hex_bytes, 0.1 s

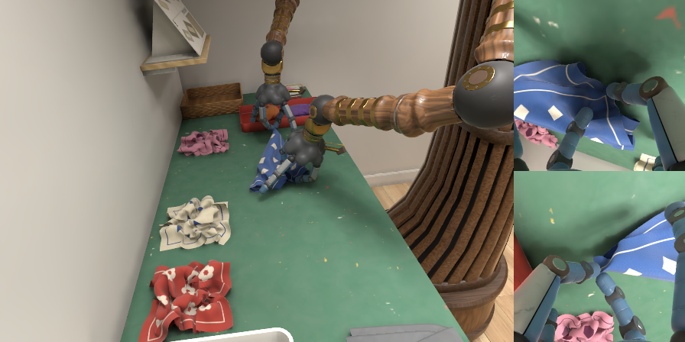R 6 564 1230, -7 100 0, -72 -5 -69, 0, tips 0 -12 175, 116 0 177, 0 7 173, -116 0 177. L 57 614 961, -31 89 33, 61 46 -65, 35, tips 0 27 179, 146 0 157, 0 -27 179, -146 0 158. Base. Camera 644, -5 52 85, 99 10 0

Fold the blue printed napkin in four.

800800800800800800FFF80080080080080080080080080080080080080180280F800800800D28800800800800800800800800800800800800800800800
